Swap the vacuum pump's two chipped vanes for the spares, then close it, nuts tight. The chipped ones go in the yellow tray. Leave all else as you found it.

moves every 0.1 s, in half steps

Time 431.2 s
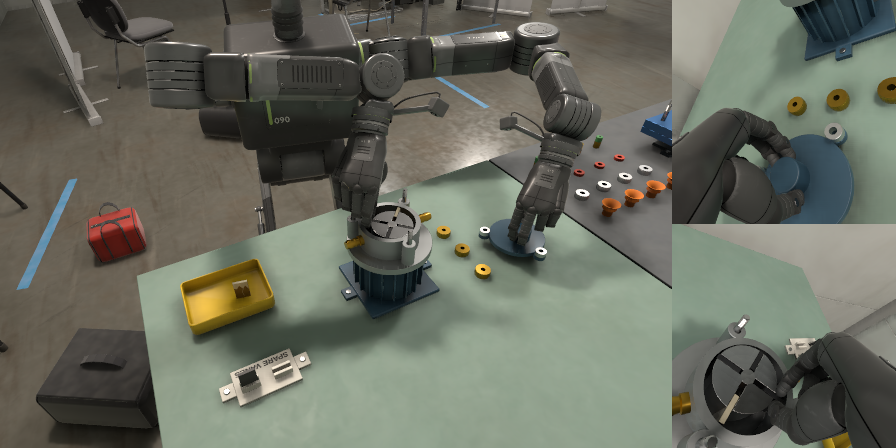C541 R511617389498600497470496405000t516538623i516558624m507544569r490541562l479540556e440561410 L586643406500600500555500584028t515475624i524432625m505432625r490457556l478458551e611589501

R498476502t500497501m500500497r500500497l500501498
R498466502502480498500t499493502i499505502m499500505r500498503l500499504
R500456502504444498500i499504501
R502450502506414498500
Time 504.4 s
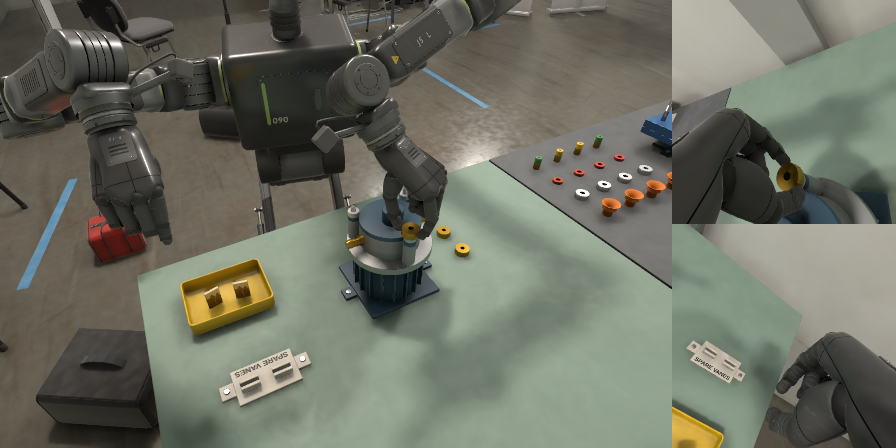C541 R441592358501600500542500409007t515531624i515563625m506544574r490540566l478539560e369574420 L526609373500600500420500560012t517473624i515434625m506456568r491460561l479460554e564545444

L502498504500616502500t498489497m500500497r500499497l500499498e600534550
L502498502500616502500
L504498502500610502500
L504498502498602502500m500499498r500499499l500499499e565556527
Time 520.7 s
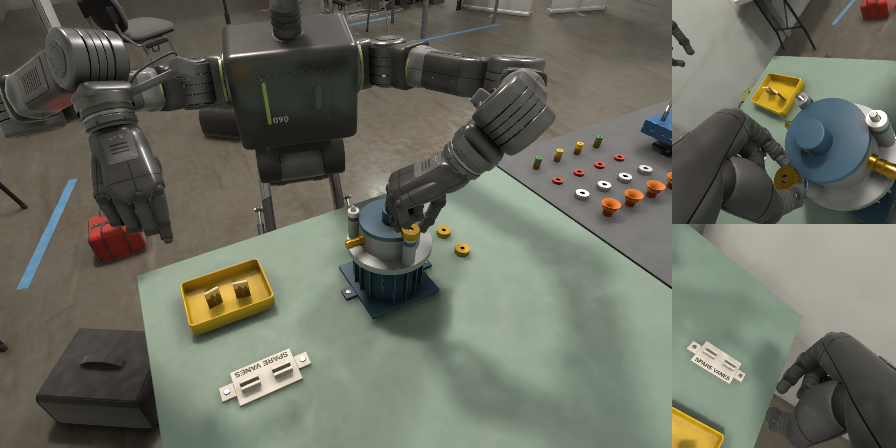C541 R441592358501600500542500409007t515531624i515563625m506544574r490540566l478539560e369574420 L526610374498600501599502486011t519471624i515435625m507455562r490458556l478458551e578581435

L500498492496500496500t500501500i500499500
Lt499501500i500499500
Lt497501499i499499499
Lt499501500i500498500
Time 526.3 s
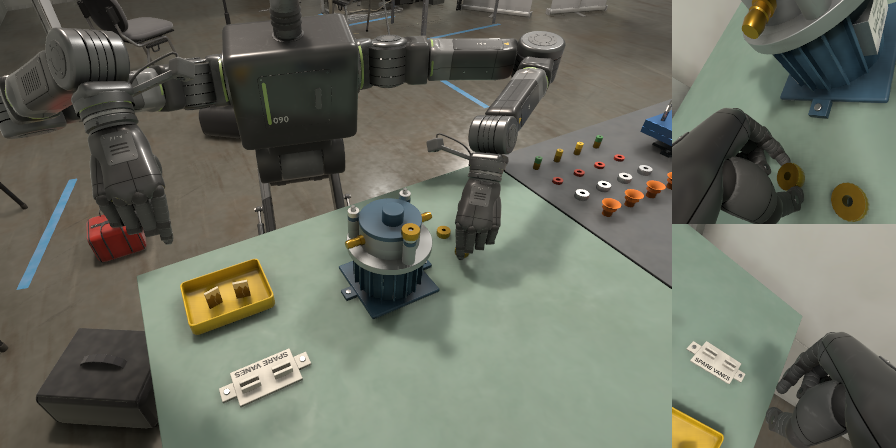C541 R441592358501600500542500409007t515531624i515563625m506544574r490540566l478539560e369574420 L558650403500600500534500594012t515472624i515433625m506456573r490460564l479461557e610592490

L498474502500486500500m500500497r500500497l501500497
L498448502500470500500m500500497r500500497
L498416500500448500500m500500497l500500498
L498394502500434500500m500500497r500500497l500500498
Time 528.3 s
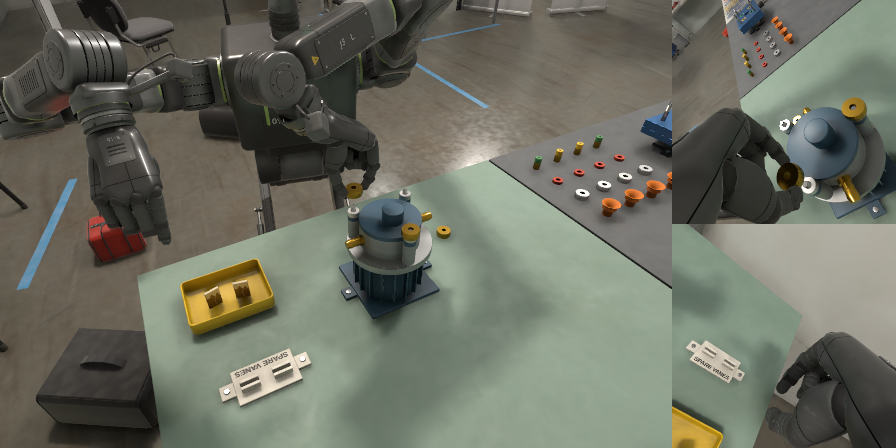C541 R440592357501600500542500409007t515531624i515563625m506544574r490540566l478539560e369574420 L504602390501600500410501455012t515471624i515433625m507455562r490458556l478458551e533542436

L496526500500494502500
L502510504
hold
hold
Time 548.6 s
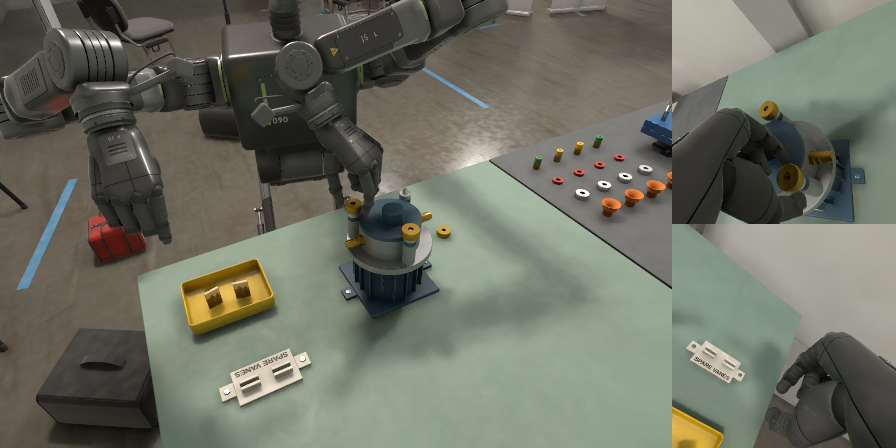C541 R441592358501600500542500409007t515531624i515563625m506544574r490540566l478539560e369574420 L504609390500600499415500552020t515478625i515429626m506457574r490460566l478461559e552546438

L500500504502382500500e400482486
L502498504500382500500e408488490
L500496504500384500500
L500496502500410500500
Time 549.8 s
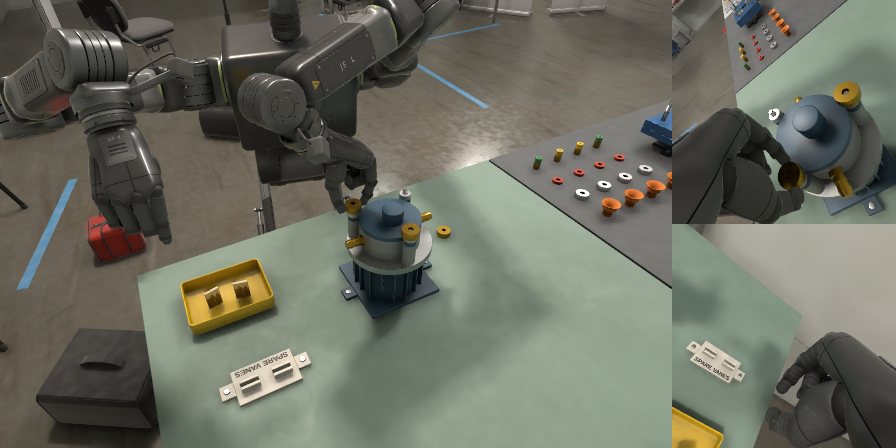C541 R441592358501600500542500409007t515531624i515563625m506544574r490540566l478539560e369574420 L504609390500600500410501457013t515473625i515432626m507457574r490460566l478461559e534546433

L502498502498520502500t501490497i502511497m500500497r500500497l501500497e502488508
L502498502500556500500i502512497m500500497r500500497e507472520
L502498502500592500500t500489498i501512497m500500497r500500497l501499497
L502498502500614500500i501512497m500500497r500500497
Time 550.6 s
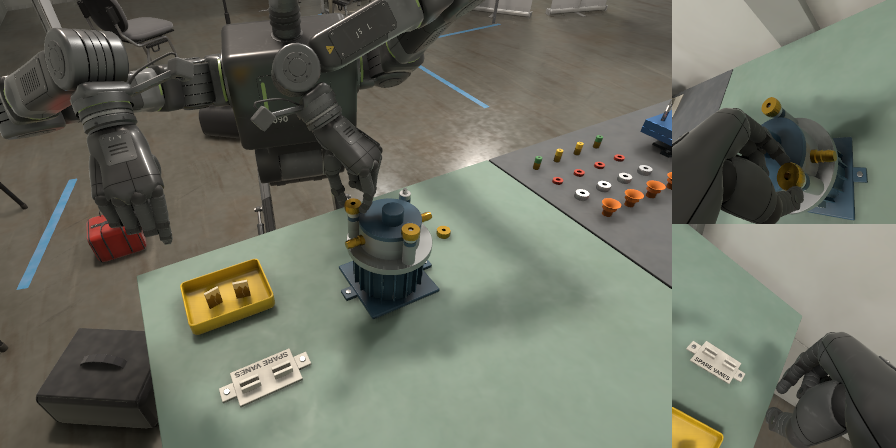C541 R441592358501600500542500409007t515531624i515563625m506544574r490540566l478539560e369574420 L504609390500600501424500565012t515472624i515433625m507457567r490460559l479460554e553540442

L500498502498618502500
L500498502500618500500
L500498502500616500500m500499498r499499499l500499499e603556532
L500498502500612500500
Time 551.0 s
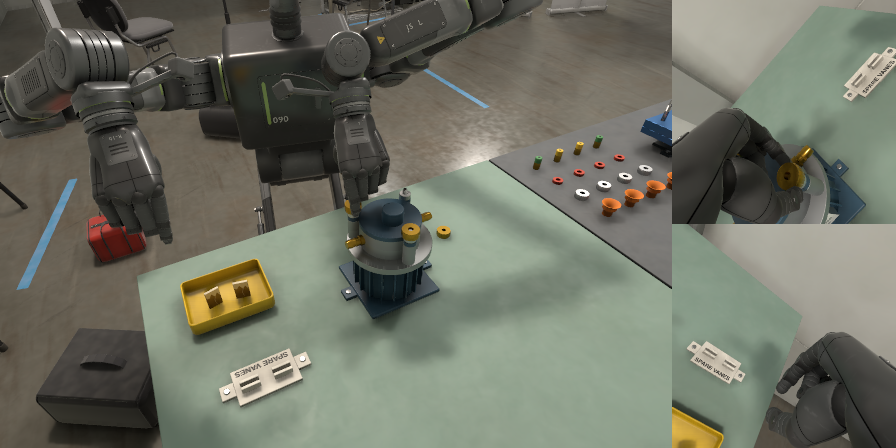C541 R441592358501600500542500409007t515531624i515563625m506544574r490540566l478539560e369574420 L504609390500600501493500600012t514472624i515434625m507456564r490459557l478459552e574548448

L500498502500606502500
L500498502500602502500m500499499r500498499e559564514
L500498502498598502500
L498498502498598500500e529596475
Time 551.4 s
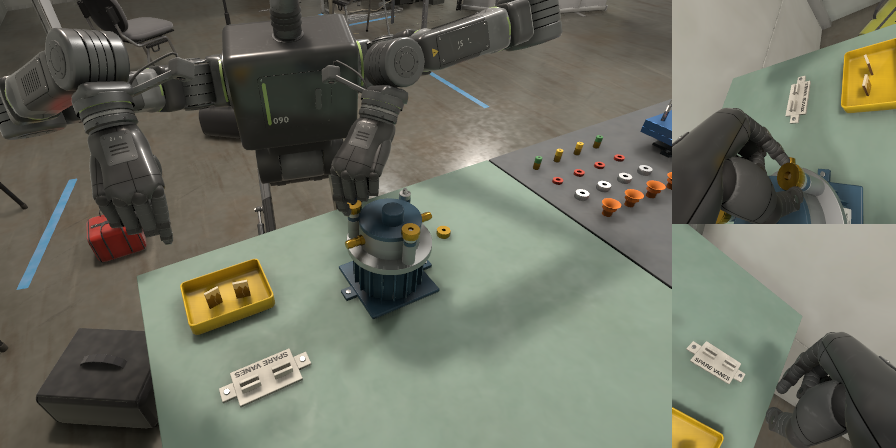C541 R441592358501600500542500409007t515531624i515563625m506544574r490540566l478539560e369574420 L505609390500600500559500581013t515472624i515434625m507455562r490457556l478458551e586560451

L498498500500602500500e510620452
L500498500500606500500e488614443
L500498502500612500500
L498498504500616500500
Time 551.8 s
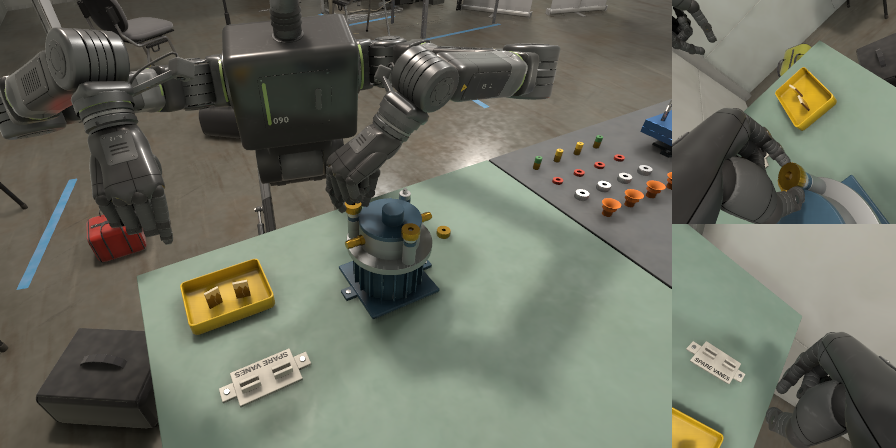C541 R441592358501600500542500409007t515531624i515563625m506544574r490540566l478539560e369574420 L505609390500600500597500522013t516473624i515434625m507455562r490457556l478459551e585580442

L498498504500618498500
L498498504500610500500e422504441
L498498504500572500500
hold
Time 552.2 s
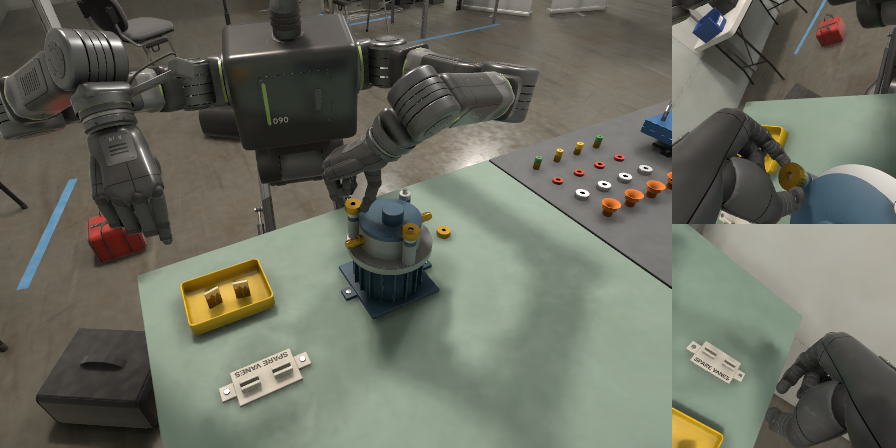C541 R441592357501600500542500409007t515531624i515563625m506544574r490540566l478539560e369574420 L504609390499600499590501456013t516473625i515434625m507455562r490457556l478459551e573583432

L500498504
hold
Lt499489497i502509498
L500498502500496498500t499495499i501504499
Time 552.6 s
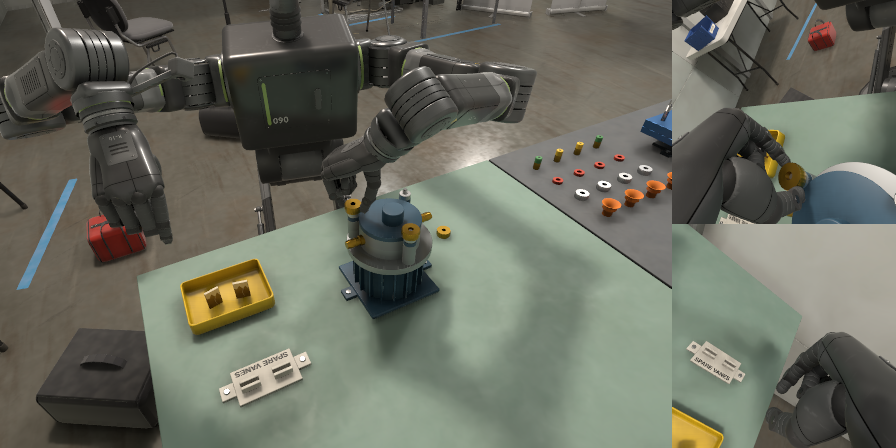C541 R441592358501600500542500409007t515531624i515563625m506544574r490540566l478539560e369574420 L504609390499600499589500454013t516473625i515434625m507455562r490457556l478459551e572583431

L500498502500488498500t501500500i499500500
L500498504500460498500t500501500i499499500
L502498504500422500500t500501500i500498500e556490542
L504498504500394500500t500501500i500497500
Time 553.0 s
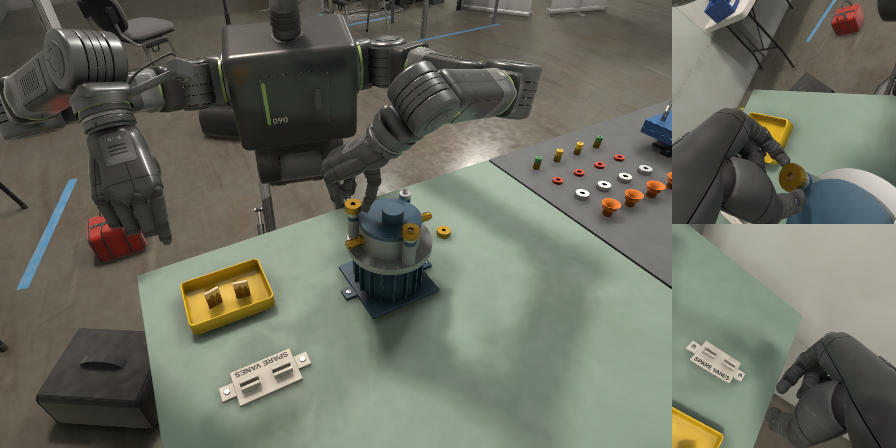C541 R441592357501600500542500409007t515531624i515563625m506544574r490540566l478539560e369574420 L504609390501600500598499478017t516475625i515433625m507455562r490457556l478459551e577582435

L504496504500382502500t500502500i500496500
L500496504500386502500t501503500e546452556
L500498502498392502500t500502500m500501504r500502504l500501502e526436547
L500498500498398500500m500502507r500501503l501503503
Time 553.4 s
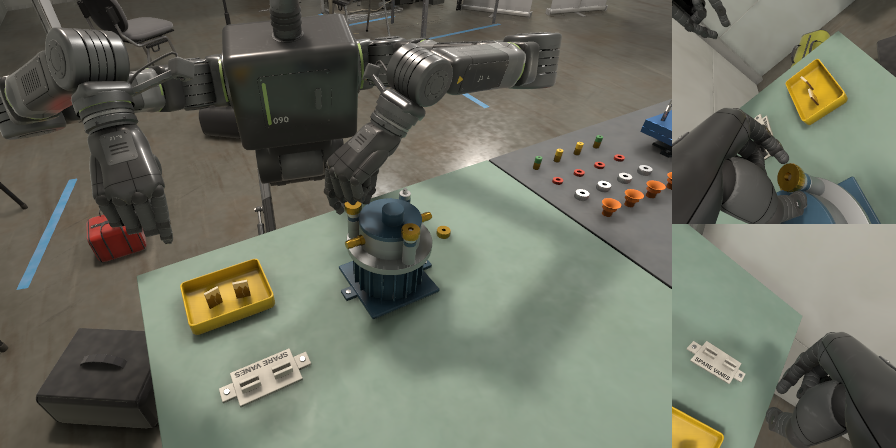C541 R441592358501600500542500409007t515531624i515563625m506544574r490540566l478539560e369574420 L504609390501600500585499552021t516478625i515429625m507455563r490458557l478459552e587573446

L500498502498402502500t499500500m500502507r500502507l501502505
L500498502500402502500m499500506r500501505e480440507
L500498502500398500500m500500502r500500504
L498496502500392500500m500500502r500500502l500500502
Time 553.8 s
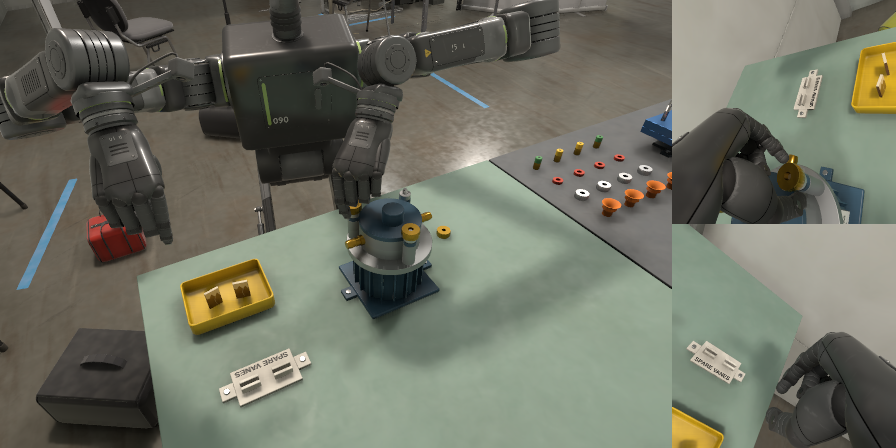C541 R441592358501600500542500409007t515531624i515563625m506544574r490540566l478539560e369574420 L505609390500600500534500594020t515478625i515429625m506457571r490459563l479461557e584561449

L498496502500386500500m500500502r500500502e421436467
L500498502500384500500l500500502
L500496502500380498500m500500502r500500502e391444460
L500498502500380498500e385452464
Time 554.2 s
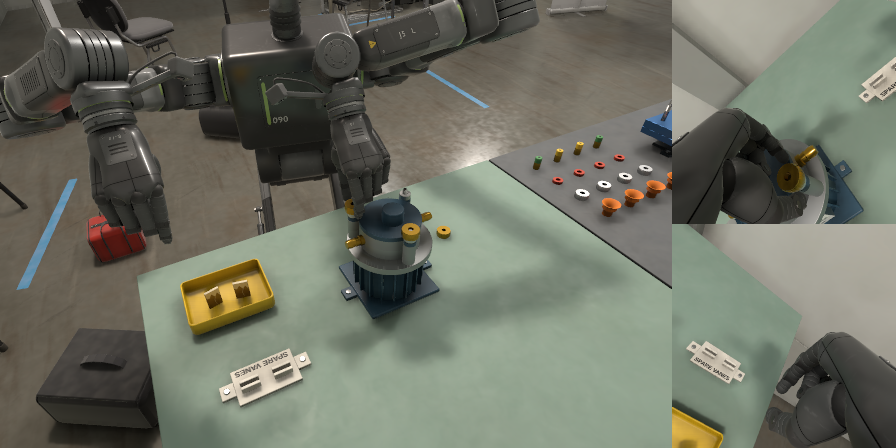C541 R441592358501600500542500409007t515531624i515563625m506544574r490540566l478539560e369574420 L504609390499600500458500591020t515478625i515429625m506457573r490459566l478461559e568550442

L500498502500380498500
L500498504502380500500m500499501e397488464
L502500504502380500500e401490472
L502500504502382500500e398482486
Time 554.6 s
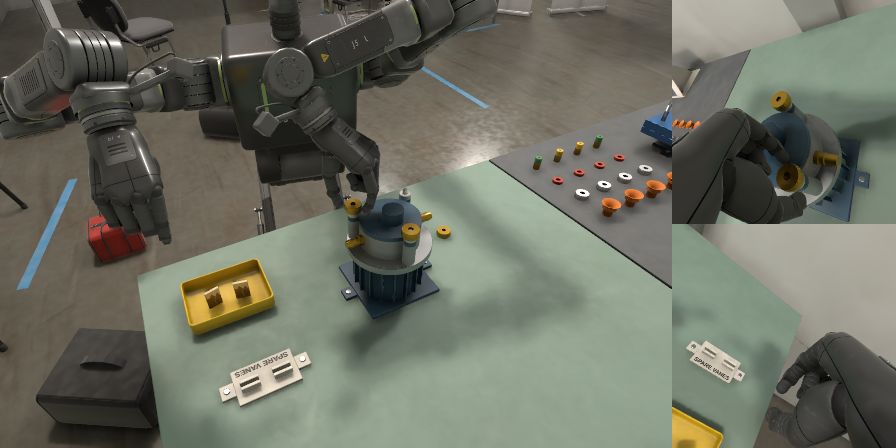C541 R441592358501600500542500409007t515531624i515563625m506544574r490540566l478539560e369574420 L504609390500600500405500532020t515478625i515429625m507457574r490459566l478461559e548545436

L500498504502382500500e408490488
L500496504500384500500
L500496502500414500500
L502498502500458500500
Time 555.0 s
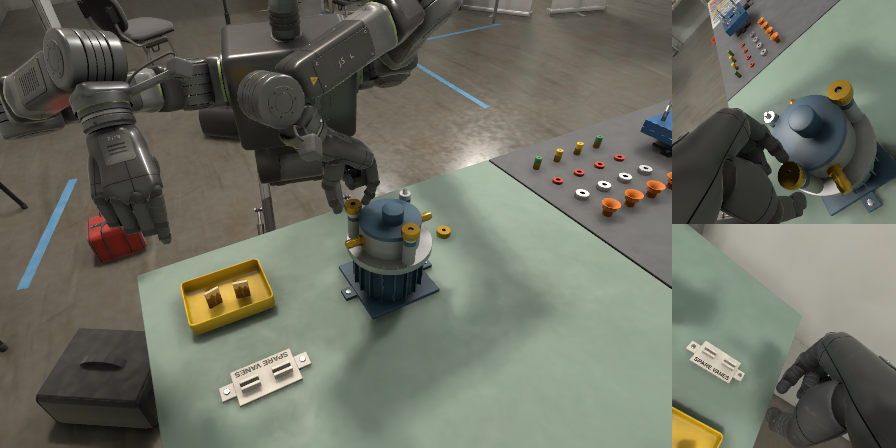C541 R440592358501600500542500409007t515531624i515563625m506544574r490540566l478539560e369574420 L504609390500600500409500459020t515478625i515429625m507456574r490459566l478461559e534546433

hold
L502498504
hold
hold
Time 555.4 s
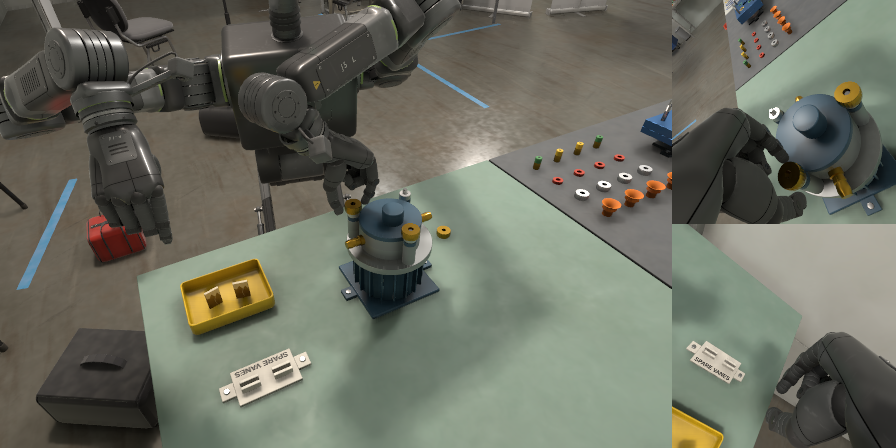C541 R441592358501600500542500409007t515531624i515563625m506544574r490540566l478539560e369574420 L504609390500600500411500455020t515478625i515429625m507456574r490459566l478461559e534546433

hold
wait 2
L502500502500502500500t499495500i500504500
L504500502500506500500t500489500i501510500
L504498502500510500500t500497499i500503499
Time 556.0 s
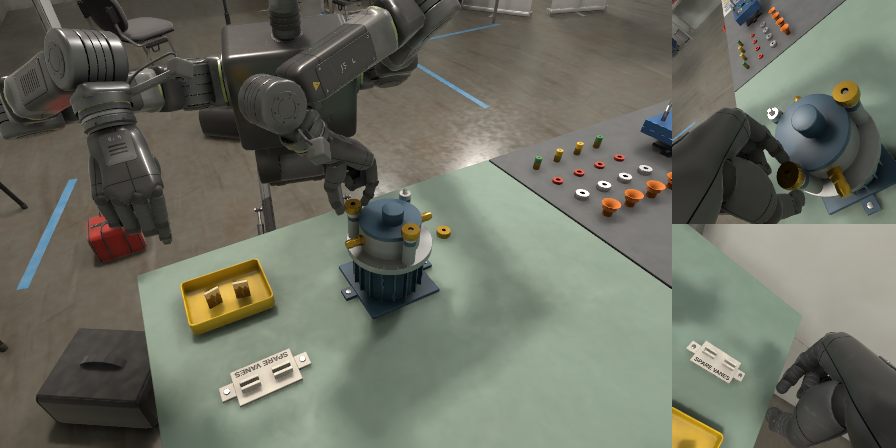C541 R441592358501600500542500409007t515531624i515563625m506544574r490540566l478539560e369574420 L504609390500600500410500456014t515473625i515432626m507456575r490459566l478461559e534546433

L502496502500518500500t501495498i501505498m500500498r500500498l501500499
L502498502500552500500t501491497i501509497m500500497r500500497l501500497e511482514
L502498502500590500500t501489497i502510498m500500497r500500497
L502496504500612500500i501510498m500500497r500500497l501500497
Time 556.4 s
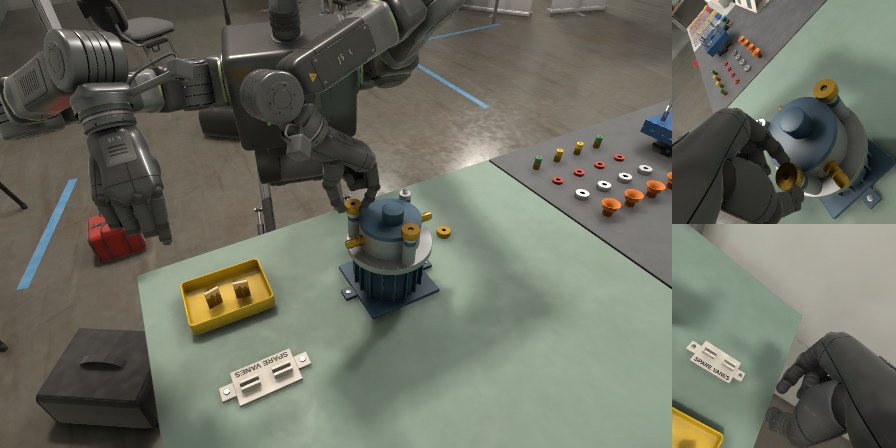C541 R441592357501600500542500409007t515531624i515563625m506544574r490540566l478539560e369574420 L504610390500600500401500488012t516472624i515433625m507456572r490459564l479461557e537543436

L502496504500618500500m500500497r500500497e567476533
L502498502500616500500t499490498m500500497r500500497l500499498
L502498502500618500500m500500497r500500497l500500498
L502498502500620502500e601510536
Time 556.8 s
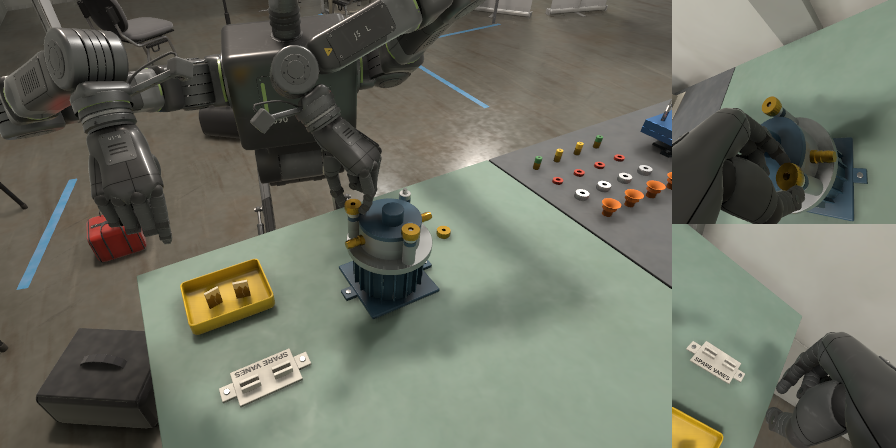C541 R441592358501600500542500409007t515531624i515563625m506544574r490540566l478539560e369574420 L504609390501600500422500563012t516472624i515434625m507456568r490460560l479460554e552540442

L502498502500618502500m500500497r500499497l500499498
L502498502500618502500
L502498502500616502500m500500497e609558532
L504498502500612502500r499499498l500499499
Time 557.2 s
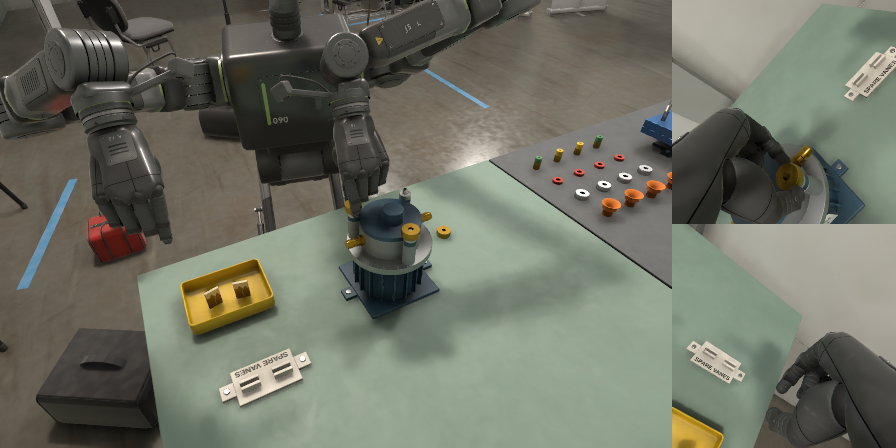C541 R441592358501600500542500409007t515531624i515563625m506544574r490540566l478539560e369574420 L504610390500600501491499600012t516472624i515434625m507456565r490459557l479459552e573547448

L502498502498608502500e579564525
L502498500500600502500m500499499r500499499l500499499
L502498500500596502500
L502498498500596502500e531596477
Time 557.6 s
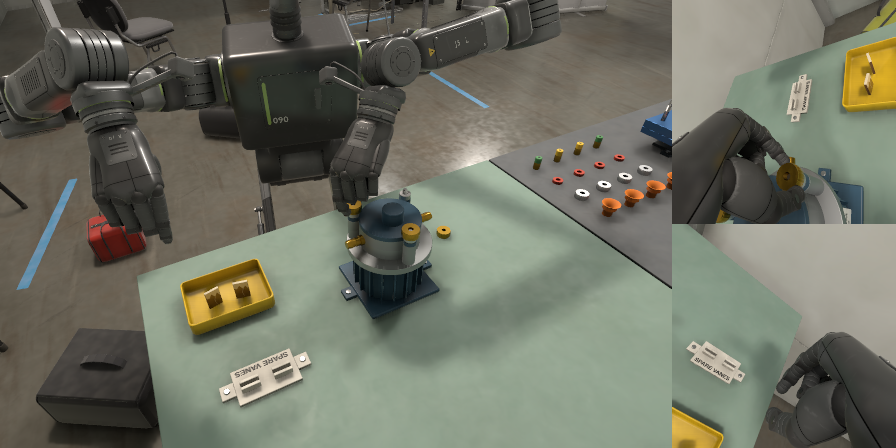C541 R441592358501600500542500409007t515531624i515563625m506544574r490540566l478539560e369574420 L504609390501600500558500581013t516472624i515434625m507455563r490458556l478458551e586560451

L502498498500600502500e516620459
L502498498502604502500t498489497r499499499
L502498500504610500500
L500498500502616500500
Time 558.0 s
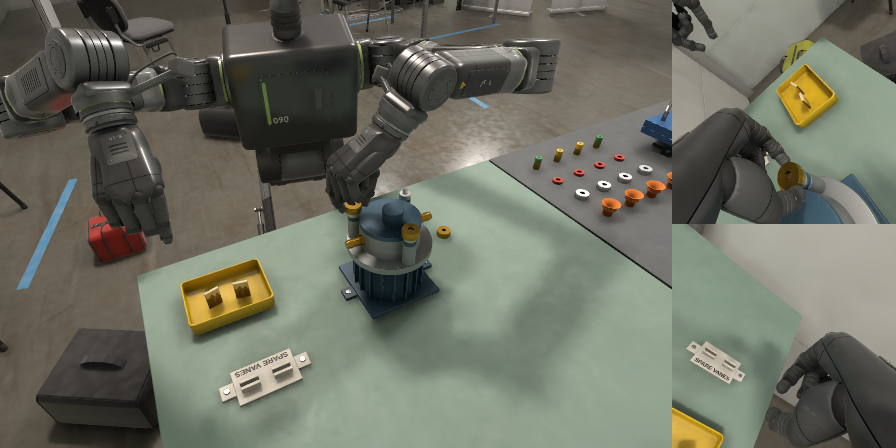C541 R441592358501600500542500409007t515531624i515563625m506544574r490540566l478539560e369574420 L505609390501600499597499524012t517472624i515433625m507455563r490457556l478458551e585578443

L498498500502618502500
L498498502504614502500
L498498502504576500500t496491497i502510497
L498498502502534500500
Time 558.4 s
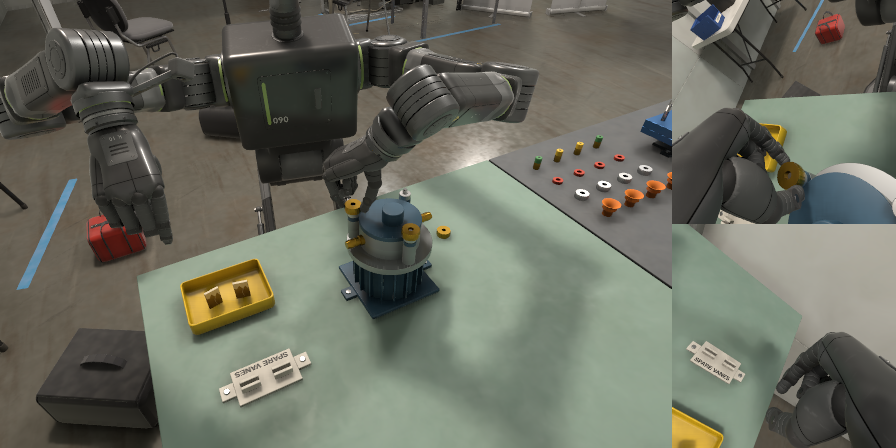C541 R441592357501600500542500409007t515531624i515563625m506544574r490540566l478539560e369574420 L505610390500600499590500456013t516472624i515434625m507455563r489457556l478458551e572583432

hold
hold
hold
L500498502502492500500t500495499i501505499
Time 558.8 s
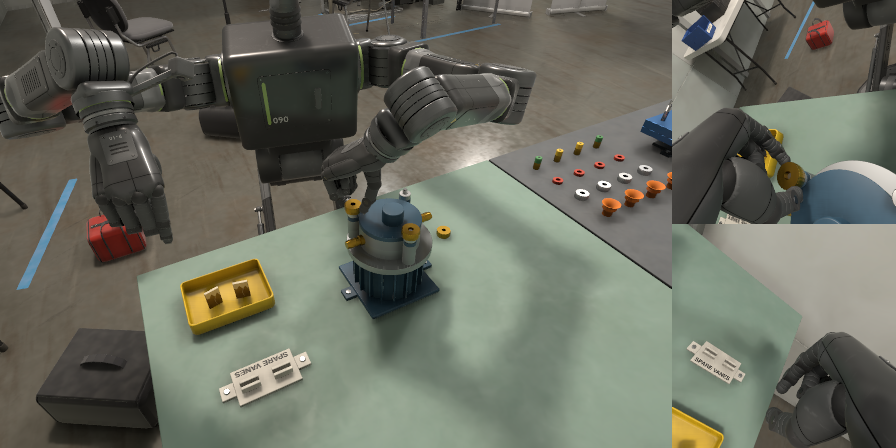C541 R441592358501600500542500409007t515531624i515563625m506544574r490540566l478539560e369574420 L505610390500600499588499453013t515472624i516434625m507455563r489457556l478458551e572583431

L500498502502478500500t501500500i500501500e516494511
L500498502502442500500t500501500i500499500
L500498502502406500500t500501500i500498500
L502498504502386502500t500502500i500498500e570480561
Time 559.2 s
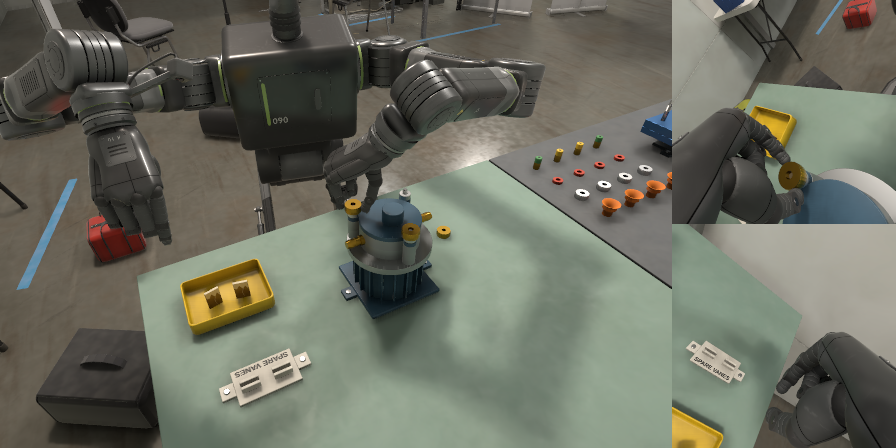C541 R441592357501600500542500409007t515531624i515563625m506544574r490540566l478539560e369574420 L504610389501600499599499486016t514474624i516432625m507455563r489457556l478458551e579582436

L502496504500382502500
L500496504500388502500m500500501r500500501e540440556
L498498504500396502500t500502500m500501503r500501502l500501501
L500498502500400502500i499499500m500501506r501503503l501503503
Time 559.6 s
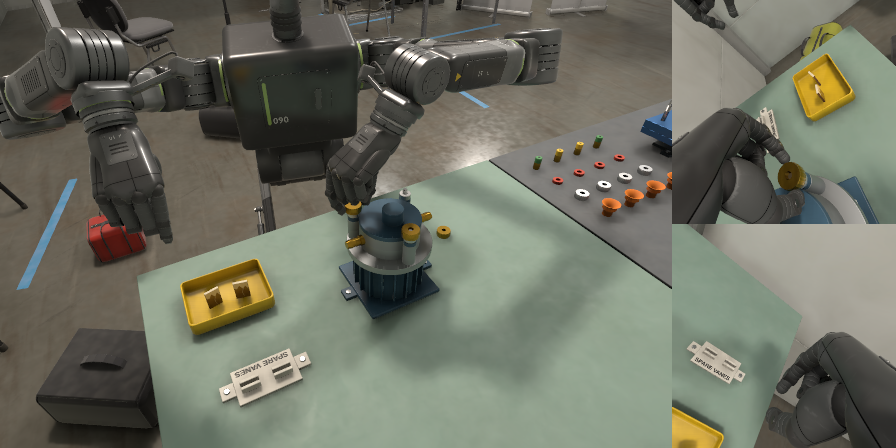C541 R441592358501600500542500409007t515531624i515563625m506544574r490540566l478539560e369574420 L505609390501600500581499558018t515476624i516431625m507455564r490457557l478458551e588572447

L500498502500402502500t500502500m499500506r500501504l500501504
L500498502500400500500m499500506r500501504l500501503e470438499
L498498502500396500500i500499500m500500505l500499504
L498498502500388500500m500501503r500500502l501501504
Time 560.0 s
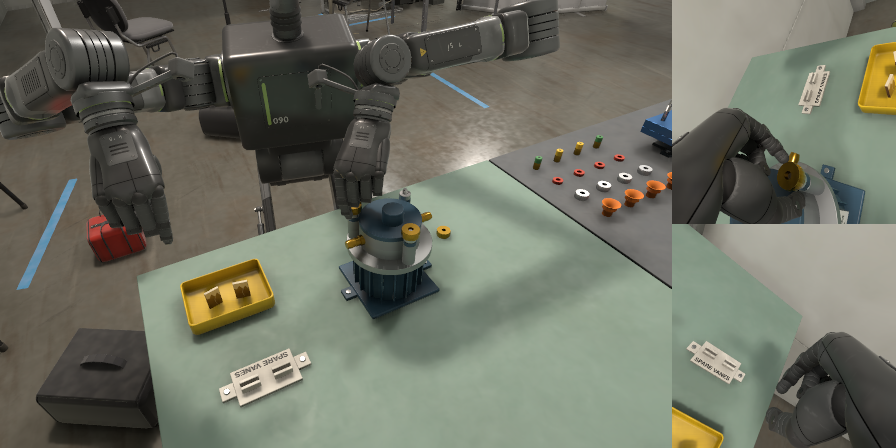C541 R441592358501600500542500409007t515531624i515563625m506544574r490540566l478539560e369574420 L505610390500600500527500596020t515477624i515429625m506456572r490459561l478460556e583561448

L500498502500384500500m500500502r500500502l501501504e415440463
L500498502500382498500r500500502
L500496502500380498500r500500502e387444462
L500498502500380498500r500500502e385456464
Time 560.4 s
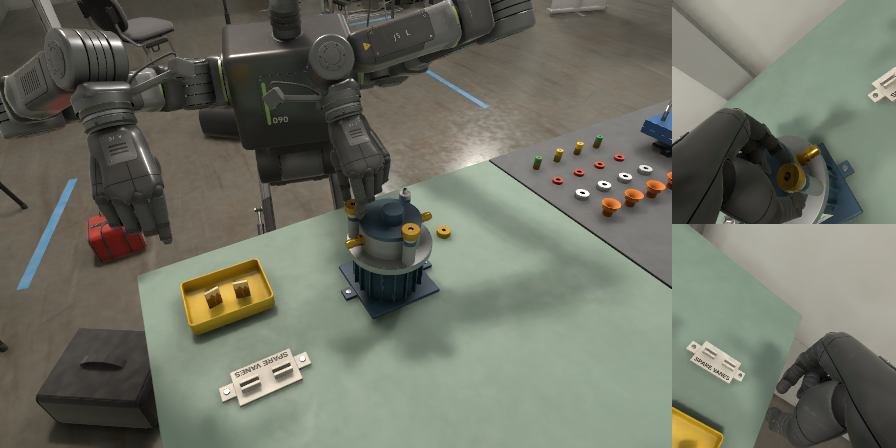C541 R441592358501600500542500409007t515531624i515563625m506544574r490540566l478539560e369574420 L505610390499600500459500591020t515477624i515429625m506456574r490459564l479461559e566550441

L502498502500382498500r500500502
L500498504502380500500e397486468
L500500504502380500500e397482480
L500498504502380500500e400480490
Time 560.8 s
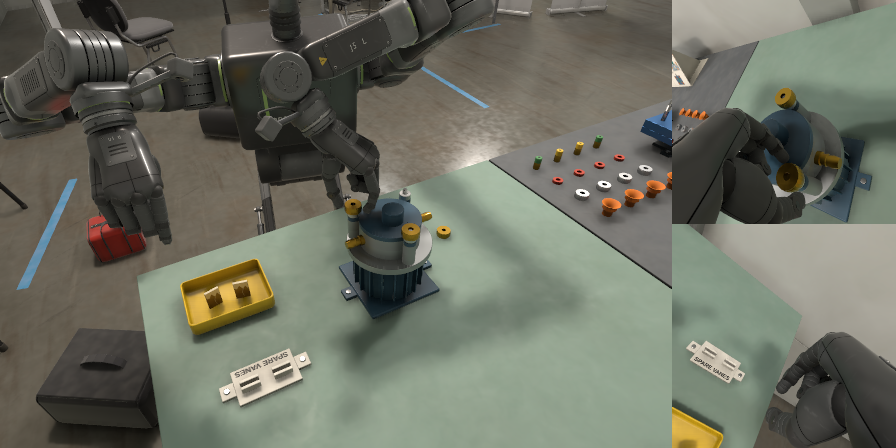C541 R441592358501600500542500409007t515531624i515563625m506544574r490540566l478539560e369574420 L504610390500600500403500525020t515477624i515429625m506456574r490460566l479461560e546545436

L502498504500380500500e414496487
L502496502500392500500
L502498502500432500500
L502498502502472500500
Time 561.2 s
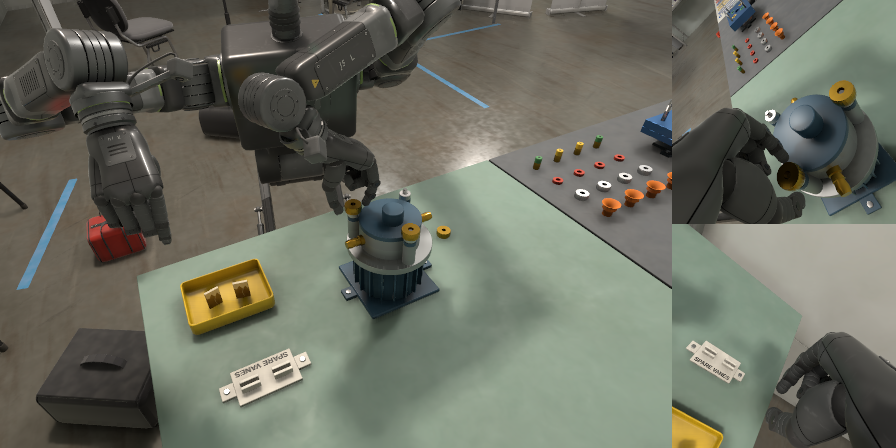C541 R441592357501600500542500409007t515531624i515563625m506544574r490540566l478539560e369574420 L504609390500600500410500457020t515477624i515429625m506456574r490460566l479461560e534546433

hold
hold
hold
hold
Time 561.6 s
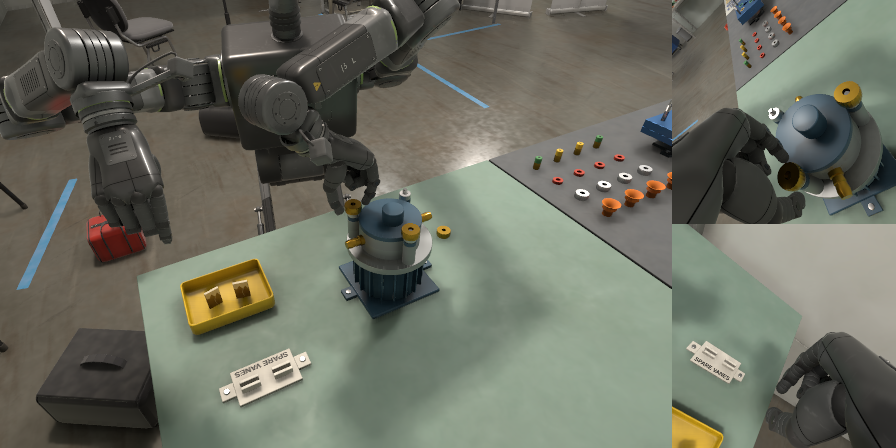C541 R441592358501600500542500409007t515531624i515563625m506544574r490540566l478539560e369574420 L504609390500600500411500455020t515477624i515429625m506456574r490460566l479461560e534546433

L502500502498504500500t501497500i500502500
L502500502498506500500t500492500i500508500
L502498502500510500500t500489500i500511500
L502496502500518500500t500499500i500501500e500492506
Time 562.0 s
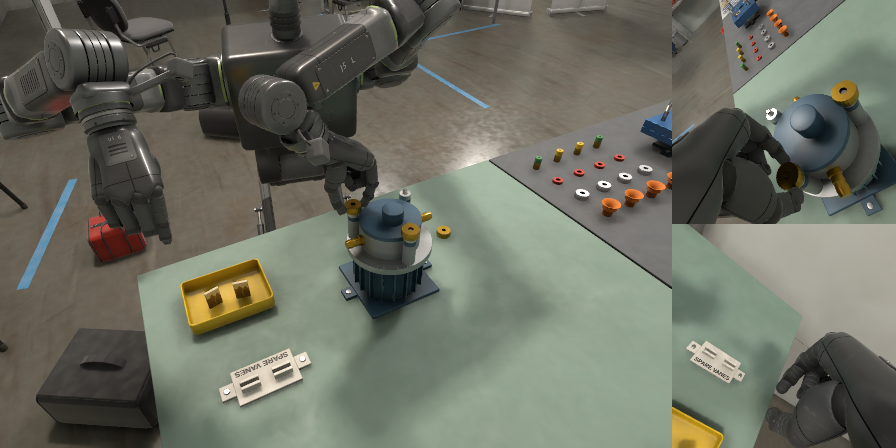C541 R441592358501600500542500409007t515531624i515563625m506544574r490540566l478539560e369574420 L504610390500600500409500458013t515472625i515433626m506456574r490460566l479461560e534546433

L502498502500552502500t501497499i501503499m500500499r500500499l500500499e505472520
L502498502500590502500t501493497i502508497m500500497r500500497l501500497
L502498504500612500500t500491497i502510497
L502498504500618500500t499490497i501511497m500500497r500500497l501499497
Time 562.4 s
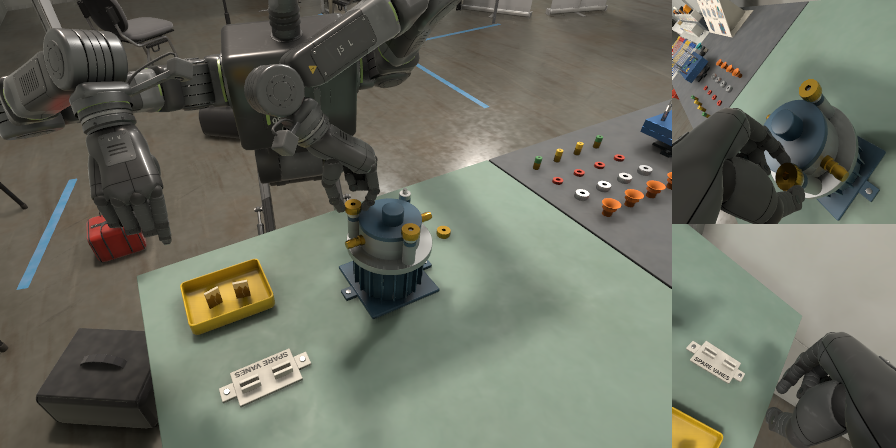C541 R441592358501600500542500409007t515531624i515563625m506544574r490540566l478539560e369574420 L504610390500600500400500498012t517472624i516433625m506456572r490460564l479461558e539540438

L502496504500618500500m500500497r500500497l501500497
L502496504500618500500t498490498m500500497l500500498
L502496504498618500500m500500497r500500497l500500498e603512534
L502498504498618502500
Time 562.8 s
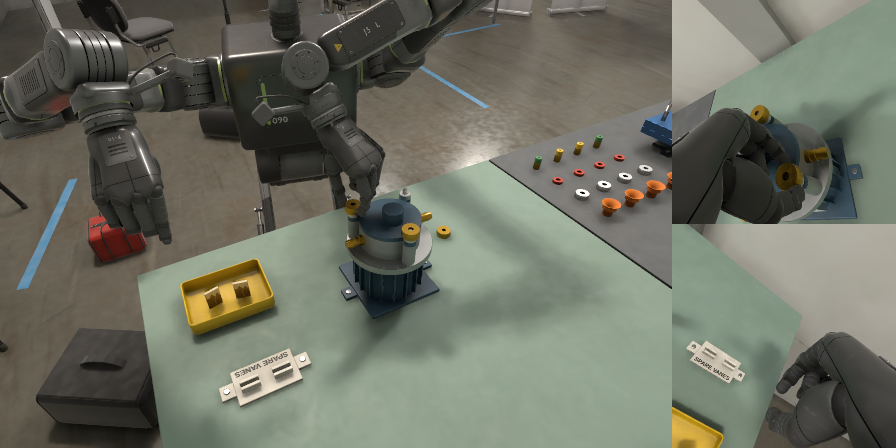C541 R441592358501600500542500409007t515531624i515563625m506544574r490540566l478539560e369574420 L504610390500600501436500577012t517472624i515434625m506456568r490460560l479461554e557540444

L504496504500620502500m500500497r500499497l500499498e613542536
L504498502500618500500
L504498502498612500500m500500497l500499498e593560530
L504498500498608502500m500499498r500499499
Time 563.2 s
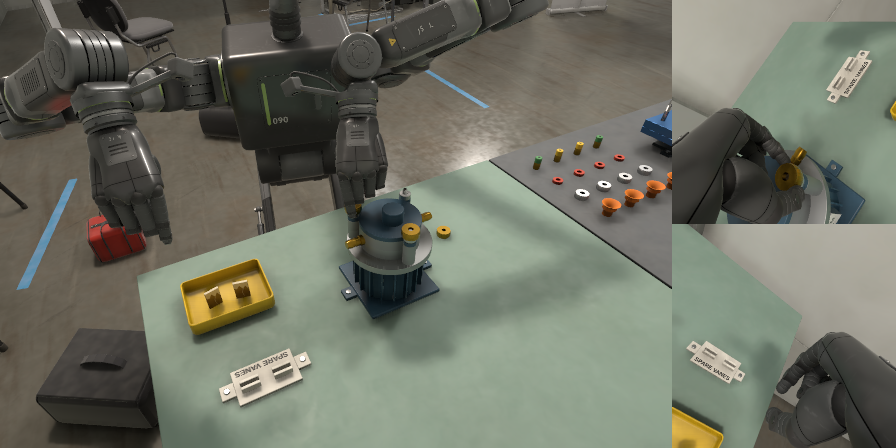C541 R441592358501600500542500409007t515531624i515563625m506544574r490540566l478539560e369574420 L504610390501600500510500599012t516472624i515434625m506456564r490459557l478460552e577549450

L504496500500602502500
L504498498500598502500
L502498498500596502500t498489497r499499499l500499499e535604475
L502496498500602502500e518628457
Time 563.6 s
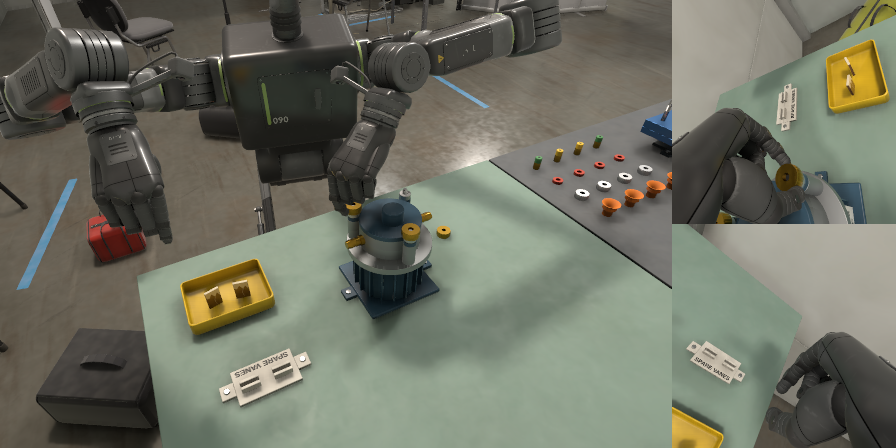C541 R441592358501600500542500409007t515531624i515563625m506544574r490540566l478539560e369574420 L504610390501600500570499571013t516473624i515434625m506455563r490458556l478459551e587564450

L504498498502606502500
L504498498502612502500
L502498498500616502500
L500498498500620502500
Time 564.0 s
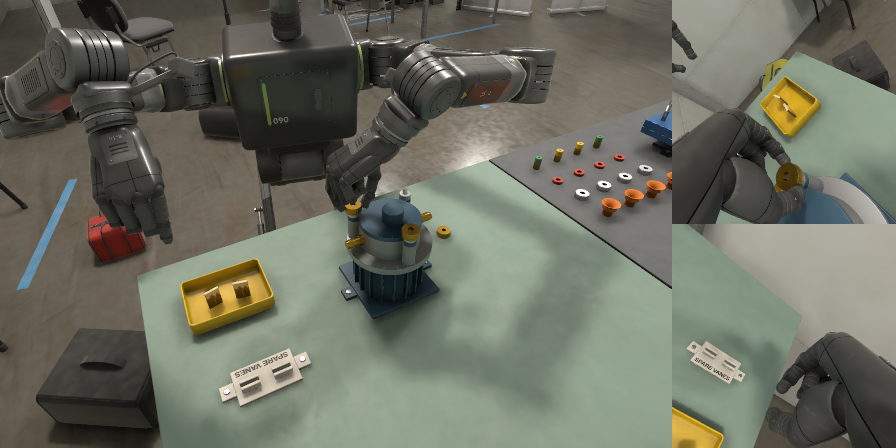C541 R441592358501600500542500409007t515531624i515563625m506544574r490540566l478539560e369574420 L505610390501600500600499505013t517472624i515434625m506455563r490457556l478458551e583581440

L500498498500612502500
L500498498502574500500
L500496500502532500500t496489497r500499500
hold
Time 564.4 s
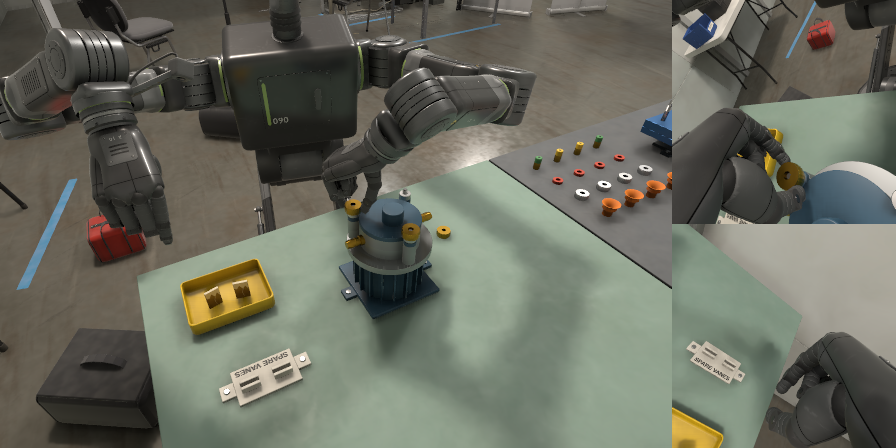C541 R441592358501600500542500409007t515531624i515563625m506544574r490540566l478539560e369574420 L505610390500600499589500454013t517472624i515434625m506455563r490457556l478458551e572584431

hold
L498498500500492500500t498492498i501508498
L498498500500478500500t500497500i501503500
L500498500500442500500t501500500i500499500e541490530
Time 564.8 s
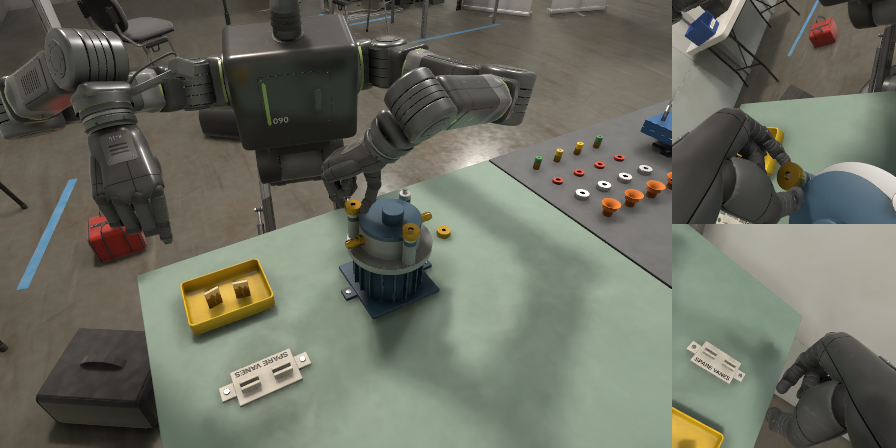C541 R441592358501600500542500409007t515531624i515563625m506544574r490540566l478539560e369574420 L505610390500600499591499458013t515473624i516434625m506455563r490457556l478458550e573584432

L500498500502406500500t501501500i500498500
L502498502500386500500t501501500i500498500
L502498506500382502500t501502500i500498500e560466560
L500496504498386502500e542442556
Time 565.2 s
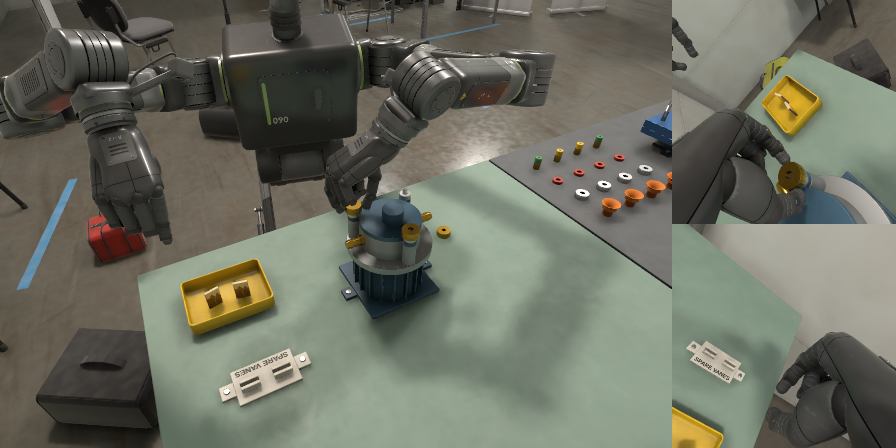C541 R441592358501600500542500409007t515531624i515563625m506544574r490540566l478539560e369574420 L505610390501600500597499526017t516475625i516431625m506455563r490457556l478458550e585579442

L500498504500392502500
L500498502500398502500t499502500m500501505r500502503l500501503
L500498502500402502500i500499500m500502507r500501503
L500498502498400502500m500501507r500502506l501502506e468440497
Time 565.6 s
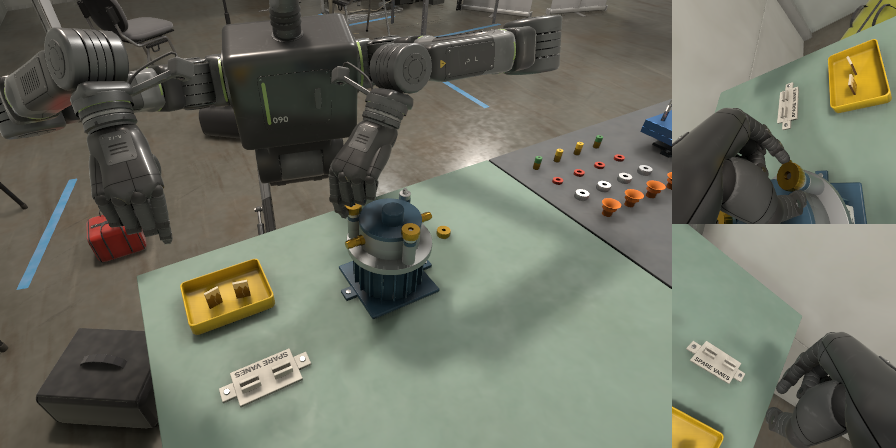C541 R441592358501600500542500409007t515531624i515563625m506544574r490540566l478539560e369574420 L505610390501600500563499577018t516477625i516430625m506456566r490458558l478459552e587568448

L500498502498394500500m500500506r500501504l501501503
L500498502500388500500
L498496502500384500500r500500502l500500502e413440461
L498498502500382500500m500500501r500500502l500500503e398440458
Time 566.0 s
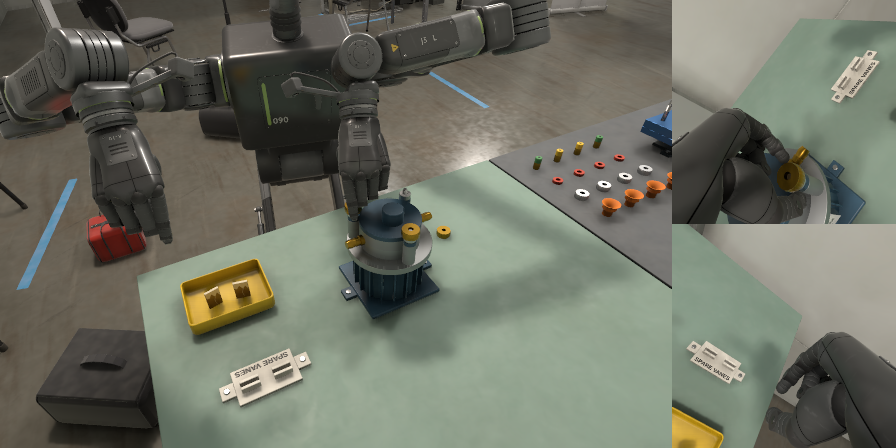C541 R441592358501600500542500409007t515531624i515563625m506544574r490540566l478539560e369574420 L505610390499600500486500599019t515477625i516429625m506457573r490459563l478460556e576556444

L500498502500382498500r500500502l500500502e389444462
L502498502502380498500r500500502l501500502
L502498502502380498500e395480464
L500498504502380500500r500501501e395478474
